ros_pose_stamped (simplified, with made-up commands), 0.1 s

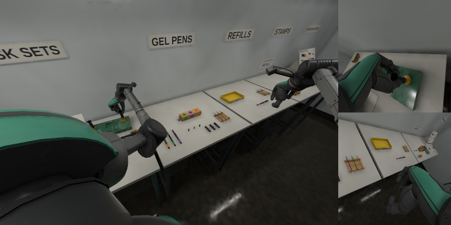R 728 -92 267, 0 -1 -100, 100 9 0, 26, tips 16 19 107, 16 76 108, 6 43 75, -10 40 66, -22 39 60. L 379 661 116, 0 0 -100, 24 -97 0, 11, tips 16 -33 124, 24 -58 125, 6 -60 125, -10 -42 57, -21 -41 52. Base. Head 35 38. Camera 84 50 580, 63 45 -63, 57 -82 -2
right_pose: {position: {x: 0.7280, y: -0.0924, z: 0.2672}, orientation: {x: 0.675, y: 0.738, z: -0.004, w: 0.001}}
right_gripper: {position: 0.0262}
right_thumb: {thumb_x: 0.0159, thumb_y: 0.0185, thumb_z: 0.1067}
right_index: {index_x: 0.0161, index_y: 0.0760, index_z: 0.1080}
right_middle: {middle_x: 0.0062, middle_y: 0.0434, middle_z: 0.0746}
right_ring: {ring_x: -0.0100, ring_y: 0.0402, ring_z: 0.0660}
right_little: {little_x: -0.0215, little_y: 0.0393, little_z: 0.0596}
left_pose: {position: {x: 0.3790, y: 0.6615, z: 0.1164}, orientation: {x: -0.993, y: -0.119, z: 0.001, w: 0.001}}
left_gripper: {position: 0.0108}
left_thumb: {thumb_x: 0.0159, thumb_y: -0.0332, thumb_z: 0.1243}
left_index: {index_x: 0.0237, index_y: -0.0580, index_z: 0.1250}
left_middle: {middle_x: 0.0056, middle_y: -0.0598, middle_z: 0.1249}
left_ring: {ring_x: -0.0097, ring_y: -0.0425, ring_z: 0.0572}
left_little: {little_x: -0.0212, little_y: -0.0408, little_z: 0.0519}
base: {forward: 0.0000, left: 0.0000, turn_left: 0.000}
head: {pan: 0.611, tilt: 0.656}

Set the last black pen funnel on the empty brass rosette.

right_pose: {position: {x: 0.7277, y: -0.0925, z: 0.2673}, orientation: {x: 0.675, y: 0.738, z: -0.004, w: 0.001}}
right_gripper: {position: 0.0268}
right_thumb: {thumb_x: 0.0160, thumb_y: 0.0184, thumb_z: 0.1068}
right_index: {index_x: 0.0158, index_y: 0.0761, index_z: 0.1080}
right_middle: {middle_x: 0.0062, middle_y: 0.0431, middle_z: 0.0741}
right_ring: {ring_x: -0.0101, ring_y: 0.0403, ring_z: 0.0656}
right_little: {little_x: -0.0213, little_y: 0.0393, little_z: 0.0597}
left_pose: {position: {x: 0.3787, y: 0.6615, z: 0.1171}, orientation: {x: -0.993, y: -0.120, z: 0.000, w: 0.001}}
left_gripper: {position: 0.0000}
left_thumb: {thumb_x: 0.0139, thumb_y: -0.0391, thumb_z: 0.1223}
left_index: {index_x: 0.0233, index_y: -0.0562, index_z: 0.1243}
left_middle: {middle_x: 0.0055, middle_y: -0.0556, middle_z: 0.1232}
left_ring: {ring_x: -0.0099, ring_y: -0.0428, ring_z: 0.0578}
left_little: {little_x: -0.0213, little_y: -0.0408, little_z: 0.0523}
head: {pan: 0.611, tilt: 0.655}
